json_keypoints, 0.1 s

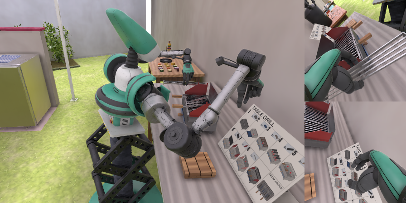R 346 -457 365, 0 0 -100, 91 42 0, 32, tips 15 23 124, 24 71 126, 6 71 125, -10 41 66, -21 40 60. L 531 171 194, -2 -5 -100, 45 89 -5, 43, tips 15 -16 125, 24 -74 125, 7 -74 125, -10 -42 56, -22 -42 51. Base. Camera -282 -909 709, 40 79 -45, 90 -44 2
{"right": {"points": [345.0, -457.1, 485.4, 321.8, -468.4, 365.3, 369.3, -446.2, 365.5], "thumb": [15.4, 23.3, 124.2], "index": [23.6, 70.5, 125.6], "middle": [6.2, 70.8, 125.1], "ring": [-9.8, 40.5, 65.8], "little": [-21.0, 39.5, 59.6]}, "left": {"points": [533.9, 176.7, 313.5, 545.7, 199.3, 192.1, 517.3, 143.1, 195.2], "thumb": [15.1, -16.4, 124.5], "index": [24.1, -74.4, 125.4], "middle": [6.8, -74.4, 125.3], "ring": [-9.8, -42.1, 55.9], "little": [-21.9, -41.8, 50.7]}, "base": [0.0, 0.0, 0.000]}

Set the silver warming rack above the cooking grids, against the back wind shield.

{"right": {"points": [344.3, -457.2, 485.2, 321.2, -468.4, 365.1, 368.6, -446.3, 365.3], "thumb": [15.3, 23.4, 124.2], "middle": [6.3, 70.2, 125.4], "ring": [-9.8, 40.5, 65.3], "little": [-20.8, 39.6, 59.8]}, "left": {"points": [532.7, 161.6, 353.1, 539.0, 176.5, 231.7, 522.3, 131.5, 234.9], "thumb": [19.0, -57.3, 110.5], "index": [21.9, -54.5, 120.5], "middle": [5.8, -53.6, 117.9], "ring": [-9.9, -42.3, 55.8], "little": [-21.6, -41.8, 50.6]}}
